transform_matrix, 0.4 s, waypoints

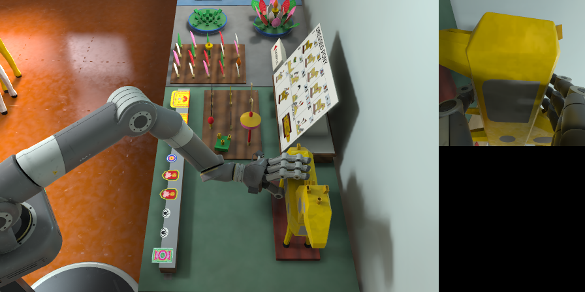R 849 -180 182, 75 -66 0, 0 0 100, 133, tips 0 -79 176, 30 77 178, 0 77 178, -30 77 178. Base. Camera 279 -698 1266, 31 55 -78, 87 -50 -1
matrix: 0.664 -0.001 0.747 0.849 0.747 0.002 -0.664 -0.180 -0.001 1.000 0.002 0.182; gripper: 0.133; thumb: 0.000 -0.079 0.176; index: 0.030 0.077 0.178; middle: 0.000 0.077 0.178; ring: -0.030 0.077 0.178
base: 0.000 0.000 0.000

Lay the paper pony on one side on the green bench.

matrix: 0.663 0.000 0.749 0.849 0.749 0.001 -0.663 -0.180 -0.001 1.000 0.000 0.182; gripper: 0.109; thumb: 0.000 -0.066 0.176; index: 0.030 0.065 0.178; middle: 0.000 0.065 0.178; ring: -0.030 0.065 0.178
